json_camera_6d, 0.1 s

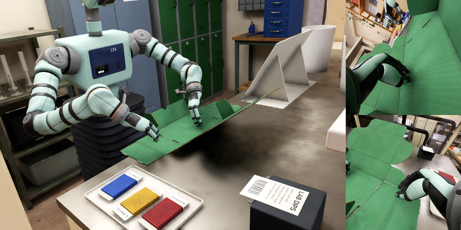R -61 67 861, 44 58 69, 72 23 -65, 8, tips 12 29 105, 18 49 105, 4 49 105. L 99 28 1027, 31 94 17, 20 -23 95, 7, tips 13 -29 104, 18 -50 106, 3 -49 105. Base. Camera 456, -9 -91 -39
{"right": {"position": [-0.061, 0.067, 0.861], "rotation": [0.537, -0.781, 0.320, 0.722, 0.230, -0.652], "gripper": 0.008, "thumb": [0.012, 0.029, 0.105], "index": [0.018, 0.049, 0.105], "middle": [0.004, 0.049, 0.105]}, "left": {"position": [0.099, 0.028, 1.027], "rotation": [-0.930, 0.264, 0.256, 0.196, -0.234, 0.952], "gripper": 0.007, "thumb": [0.013, -0.029, 0.104], "index": [0.018, -0.050, 0.106], "middle": [0.003, -0.049, 0.105]}, "base": [0.000, 0.000, 0.000]}

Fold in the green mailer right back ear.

{"right": {"position": [-0.060, 0.067, 0.861], "rotation": [0.539, -0.779, 0.320, 0.721, 0.230, -0.654], "gripper": 0.007, "thumb": [0.013, 0.029, 0.104], "index": [0.018, 0.050, 0.105], "middle": [0.004, 0.050, 0.106]}, "left": {"position": [0.100, 0.034, 1.031], "rotation": [-0.932, 0.260, 0.253, 0.193, -0.236, 0.953], "gripper": 0.019, "thumb": [0.018, -0.018, 0.106], "index": [0.018, -0.049, 0.106], "middle": [0.003, -0.049, 0.105]}, "base": [0.000, 0.000, 0.000]}
